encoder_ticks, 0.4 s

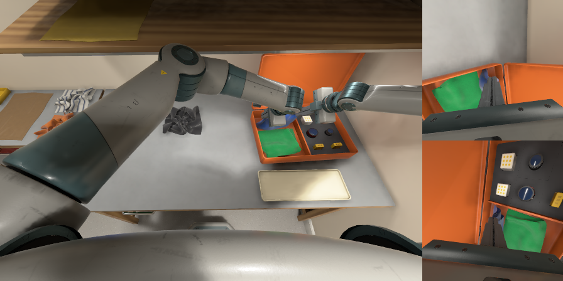R joints 91 64 -123 104 58 -33 -36, 647 -403 925, 48 16 -86, -87 -6 -50, 2. L joints 83 -19 -114 68 59 -70 14, 635 -244 925, 50 -1 -87, 87 6 50, 2. Torso joints 826. Base. Head 0 58. Camera 125 -4 1536, 53 0 -85, 0 -100 0
3086,2772,648,3235,2710,1672,1636,2,2989,1832,756,2824,2720,1255,2204,2,826,0,0,2048,2048,2709

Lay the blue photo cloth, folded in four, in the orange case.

3055,2804,653,3278,2646,1668,1678,0,2954,1835,770,2869,2673,1213,2244,1,827,0,0,2048,2046,2708
